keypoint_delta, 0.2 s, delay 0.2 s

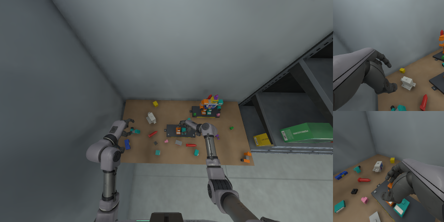R 110 837 216, -62 74 -26, -41 -3 91, 37, tips 15 21 125, 23 73 126, 5 73 125, -11 40 66, -27 38 59. L -214 650 184, 29 91 30, -7 33 -94, 31, tips 15 -14 125, 23 -78 126, 5 -44 74, -11 -40 66, -27 -38 60. Base. Head 0 66. Camera 980, 0 91 41, 100 0 0

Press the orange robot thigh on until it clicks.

R500515499502500497502503497t500500500i500500500m500500500r500500500l500500500 L500500500499502496500499505t500501500i500500500m500500500r500500500l500500500 B500500500
